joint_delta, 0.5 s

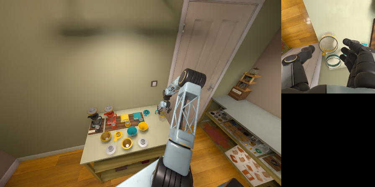R joints 53 52 19 92 -24 40 -80, 618 -471 142, 1 0 -100, 54 84 0, 86, tips 0 -56 176, 30 54 178, 0 54 178, -30 54 178. Torso joints 632. Base. Camera 18 162 1000, 73 -38 -58, -46 -89 0

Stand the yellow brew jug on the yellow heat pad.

R492538487487491474504501t500500500i500500500m500500500r500500500 B500500500
